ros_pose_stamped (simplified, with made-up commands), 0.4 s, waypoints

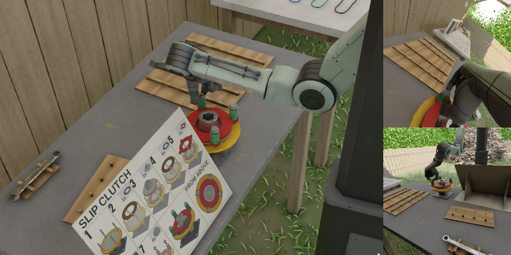R 223 546 141, 0 1 -100, 99 -16 0, 6, tips 21 37 129, 24 71 132, 8 53 79, -13 50 71. Base. Camera -866 82 1149, 66 31 -69, 37 -93 -6
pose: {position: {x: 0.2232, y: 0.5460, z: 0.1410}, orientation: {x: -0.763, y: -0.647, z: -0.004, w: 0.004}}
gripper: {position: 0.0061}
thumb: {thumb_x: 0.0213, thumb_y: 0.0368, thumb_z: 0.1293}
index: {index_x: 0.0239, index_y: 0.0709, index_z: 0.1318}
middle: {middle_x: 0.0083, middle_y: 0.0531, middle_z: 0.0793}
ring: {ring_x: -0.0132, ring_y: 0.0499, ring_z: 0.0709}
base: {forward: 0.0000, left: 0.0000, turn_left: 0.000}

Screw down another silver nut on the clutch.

pose: {position: {x: 0.2227, y: 0.5460, z: 0.1410}, orientation: {x: -0.810, y: -0.587, z: -0.001, w: -0.001}}
gripper: {position: 0.0073}
thumb: {thumb_x: 0.0212, thumb_y: 0.0358, thumb_z: 0.1293}
index: {index_x: 0.0239, index_y: 0.0719, index_z: 0.1318}
middle: {middle_x: 0.0083, middle_y: 0.0528, middle_z: 0.0778}
ring: {ring_x: -0.0133, ring_y: 0.0503, ring_z: 0.0706}
